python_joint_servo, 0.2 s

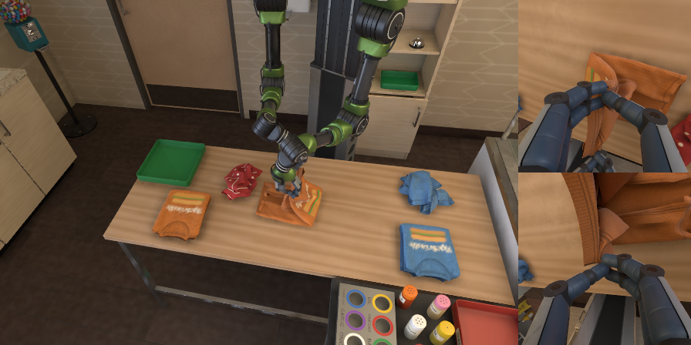R joints -33 0 104 55 -90 108, 347 104 162, -13 25 -96, 36 -89 -28, 0, tips 0 -3 140, 12 5 144, -12 6 144. L joints -7 4 106 19 -95 130, 480 172 162, -13 25 -96, 47 -84 -28, 0, tips 0 4 140, 12 -5 144, -12 -5 144. Torso joints 745. Base. Camera 1169 664 1190, -50 -47 -73, -64 77 -6
right.servo_j([-0.572, 0.004, 1.808, 0.966, -1.574, 1.891])
right.gripper.move(0.000)
right.move_thumb(0.000, -0.003, 0.140)
right.move_index(0.012, 0.005, 0.144)
right.move_middle(-0.012, 0.006, 0.144)
left.servo_j([-0.115, 0.066, 1.855, 0.328, -1.661, 2.267])
left.gripper.move(0.000)
left.move_thumb(0.000, 0.004, 0.140)
left.move_index(0.012, -0.005, 0.144)
left.move_middle(-0.012, -0.005, 0.144)
torso.move(0.745)
base.move(0.000, 0.000, 0.000)

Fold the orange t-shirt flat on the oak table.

right.servo_j([-0.482, -0.013, 1.741, 1.052, -1.586, 1.773])
right.move_thumb(0.000, 0.016, 0.129)
right.move_index(0.012, -0.011, 0.135)
right.move_middle(-0.012, -0.011, 0.134)
left.servo_j([-0.192, 0.106, 1.749, 0.247, -1.618, 2.311])
left.move_thumb(0.000, -0.015, 0.129)
left.move_index(0.012, 0.012, 0.135)
left.move_middle(-0.012, 0.012, 0.135)
